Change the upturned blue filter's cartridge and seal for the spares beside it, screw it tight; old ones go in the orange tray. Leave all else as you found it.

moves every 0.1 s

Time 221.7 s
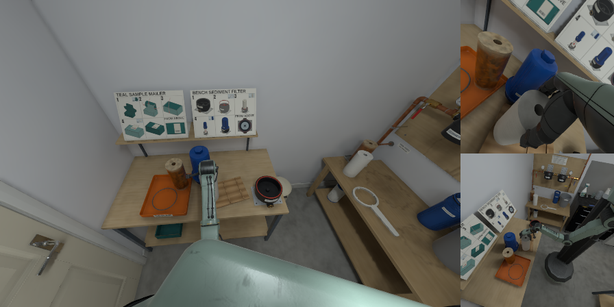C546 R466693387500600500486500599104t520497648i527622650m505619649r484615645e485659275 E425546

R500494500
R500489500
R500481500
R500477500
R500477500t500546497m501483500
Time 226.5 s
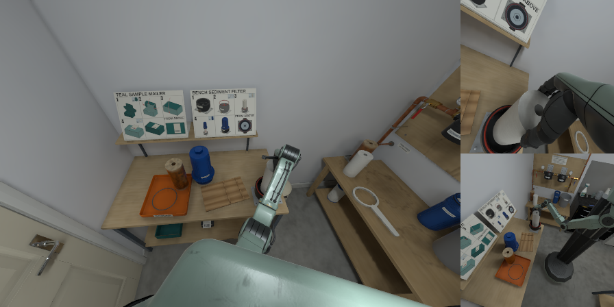C546 R566672390500600500527500596104t519497648i527622650m505619650r484615645e523644290 E425546

hold
R500498499
hold
R500499500
R500502500
R500504501
R500506501
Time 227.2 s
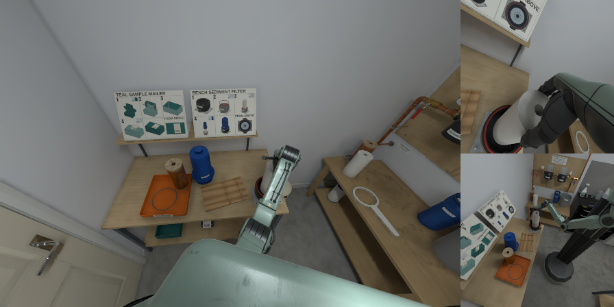C546 R566674391500600499527500596104t519497648i527622650m505619650r484615645e523644290 E425546

R500506500
R500507499
R500506499
R499503500
hold
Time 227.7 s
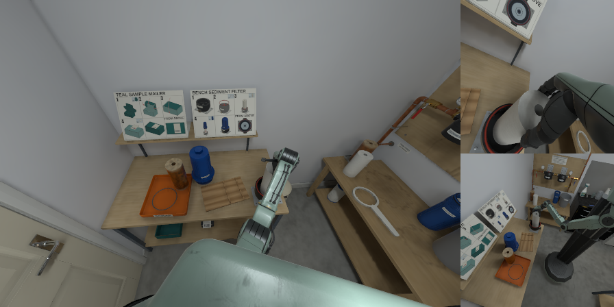C546 R566677391500600500527500596104t519497648i527622650m505619650r484615645e522645289 E425546

hold
hold
R500501499
R500504499
R499506498
R499507499t502534500i498480503m502487500
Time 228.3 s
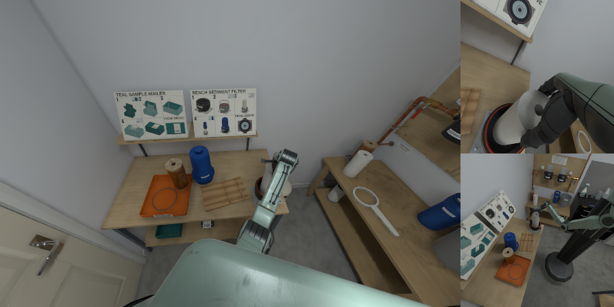C546 R566680391500600500527500596104t519497648i527622650m505619650r484615645e522645288 E425546

R499503499t501511501i499493501m501496500
R500501499t499500500i500501500m500501500
R500500500t499500500r500501500
Rt499500500i500501500m500501500r500502500
R500500500t500500501m500501500r500502500
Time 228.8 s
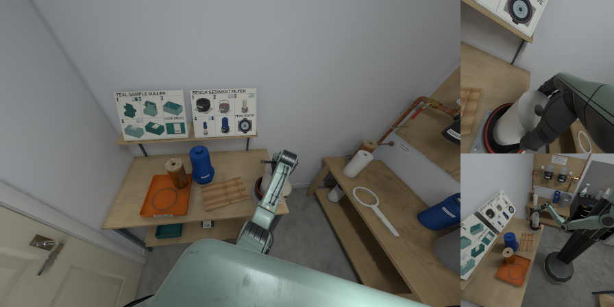C546 R566680391500600500527500596110t519494648i527625649m505621649r484615645e521646288 E425546

Rt500499500i499500500m500503500r500504500
Rt500494499i500501500m500505500r500508500
R500498500t500493499r500508500
R500489500r500506500
R500480500t500507501i499500500m500497500r500497500
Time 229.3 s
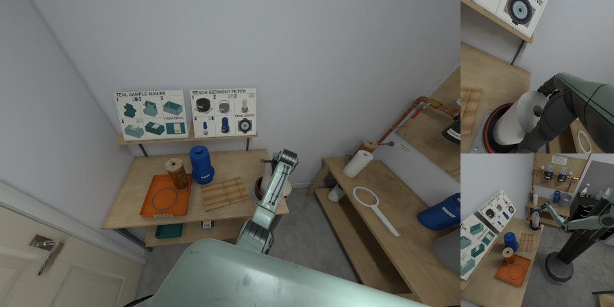C546 R566678391500600500527500596115t519486647i527624650m505626649r484625645e522645289 E425546

R496472501t500513502i500501500m500493501r500492500
R490469502t500515501m500490500r500489500
R479468507500499500500t500512500m500489500r500489500
R467471512500498501500t500511500i500501500m500489500r500489500
R458476514500497501500t500506500m500489500r500489500
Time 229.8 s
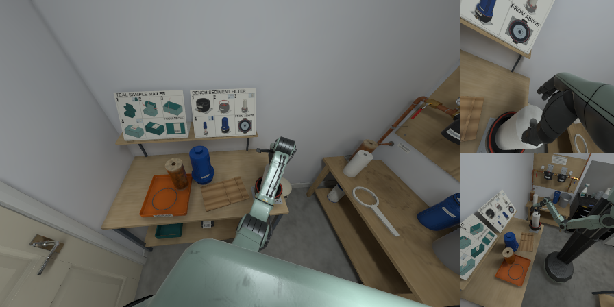C546 R557662394500600500526500597093t519505649i527623650m505612650r484610645e520642294 E425546

R454481515500497500500t500507500m500489500r500495500
R453485516500497500500t500507500i500497501m500501500r500505500
R452488516499497500500t501519499i500489503m500499500
R452491516499497500500t500501500i500496500m500497500r500495500
R451494516500497500500i500496499m500495500r500495500
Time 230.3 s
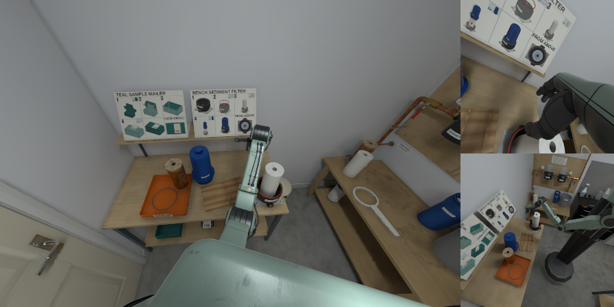C546 R531654402500600500520500598070t520521648i527616652m505604650r484609645e509640301 E425546

R451496517501497500500i500497498m500496500r500495500
R451497517500497501500i500493499r500496500
R451497516500497501500i500491500
R451497516500497500500i500490500m500499500
R452495516500497500500i500494500
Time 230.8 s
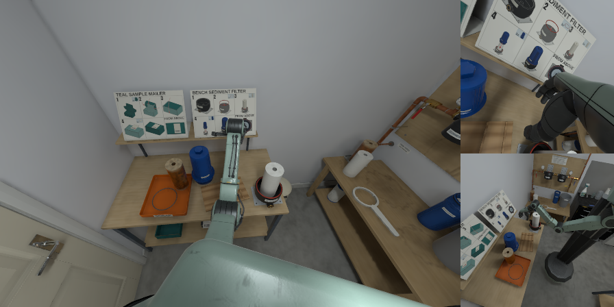C546 R504652412500600499515501599071t519513649i527606650m505600650r484600645e497636306 E425546

R451494516501497500500i500495500
R451496516501497500500t500508500i500495501m500497500
R451499516t501521498i500488500m500494499
R452502516500498500500t500498500i500498500m500501500
R451506516501497501500m500503500
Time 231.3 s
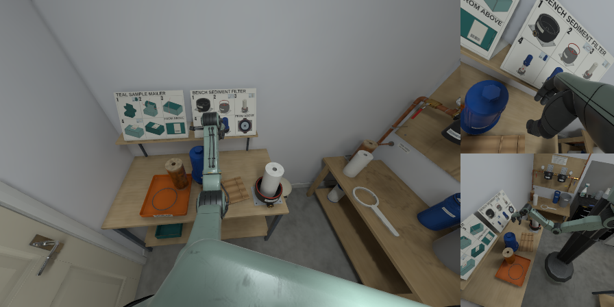C546 R476651421500600499510501599051t520525648i527595650m505596649r484600645e484629312 E425546

R452510516501497501500i500505500
R454515515
R457518514501498500500t500499500
R462522513501498500500
R474522509
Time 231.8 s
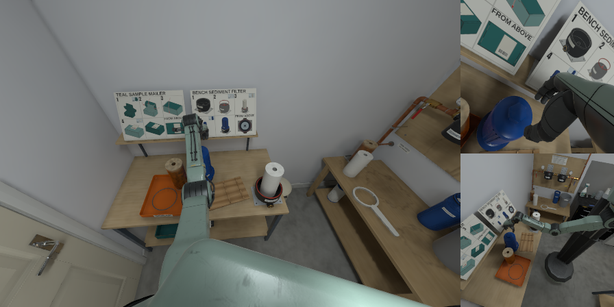C546 R452660429500600499506501600068t519513649i527600650m505600650r484600645e472621317 E425546

R487518504
R496512501
hold
R500500500
hold
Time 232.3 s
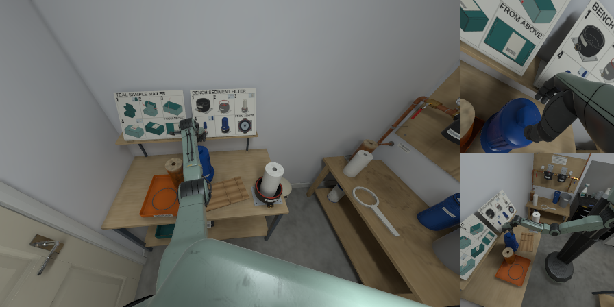C546 R448665430500600500506500600068t519513649i527600650m505600650r484600645e470621317 E425546

hold
hold
hold
R501501500
hold
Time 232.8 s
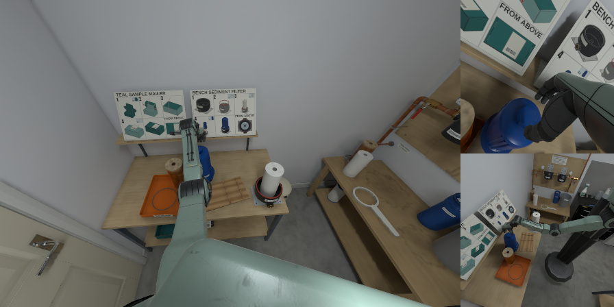C546 R448666430500600500506500600068t519513649i527600650m505600650r484600645e470621317 E425546

hold
hold
R500507500t500501500r500498500
R500514500t500508500i500496500m500498500
R500519500t500501500i500499500m500499500r500499500
R500519500t500505500i500497500m500498500
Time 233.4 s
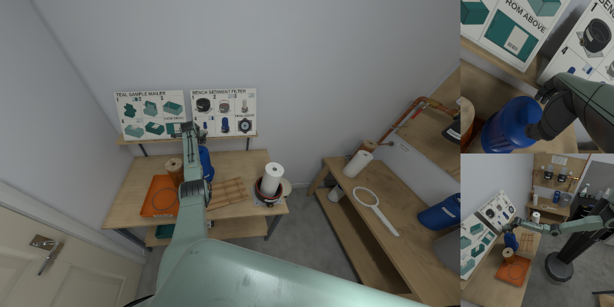C546 R448671430500600500506500600062t519517649i527597650m505599650r484599645e470621316 E425546

R500519500t500498500i500501500
R500516500t500498500i501500500
R500509500i500501500
R500503500
hold
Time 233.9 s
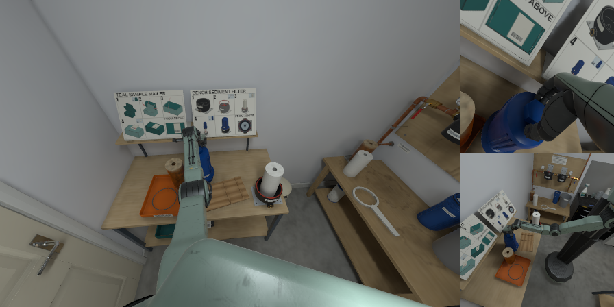C546 R448678430500600500506500600063t519515649i527597650m505598650r484599645e470621316 E425546

Rt500502500i500498500m500499500r500498500
Rt500505500i500495500m500495500r500495500
Rt500509500i500491500m500492500r500492500
Rt500511500i500489500m500490500r500490500
Rt500511500i500488500m500489500r500489500
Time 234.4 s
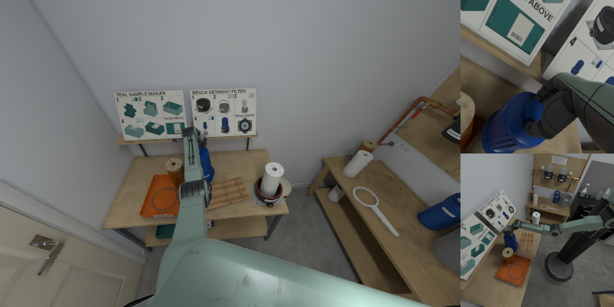C546 R448678431500600500506500600048t519522649i527589650m505589650r484589646e470621316 E425546

Rt500501500i500499500m500499500r500495500
Rt501513497i500492498m500497499r500497500
Rt503530492i500484496m500494497
R500501499t504542487i499477494m500489497
R500498500t504540488i499477494m500489497
